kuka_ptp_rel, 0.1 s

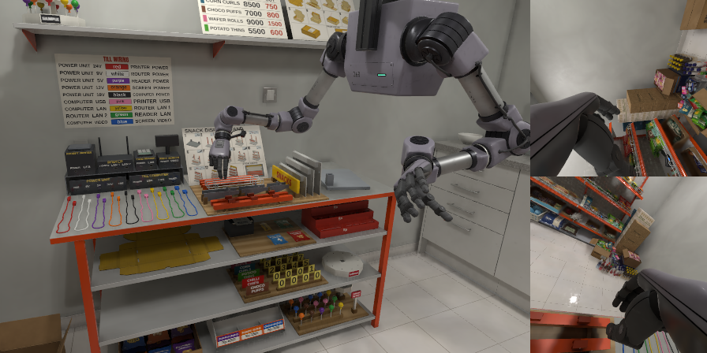R joints 7 32 93 65 -83 -62, 452 -367 154, -1 -1 -100, 43 90 -1, 27, tips 15 26 124, 22 68 125, 5 68 125, -11 40 66, -27 38 60. L joints -48 11 128 -70 -54 31, 235 436 275, 5 86 -51, -98 -6 -21, 96, tips 15 12 123, 26 -105 124, 5 -106 125, -16 -106 122, -40 -102 103. Torso joints 637. Base. Camera 804 922 555, -36 -88 -29, -93 37 2

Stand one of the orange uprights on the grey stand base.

R: PTP_REL {A1 -1.77, A2 -0.15, A3 0.27, A4 0.51, A5 -0.59, A6 -3.72}
R: GRIP(27.0)
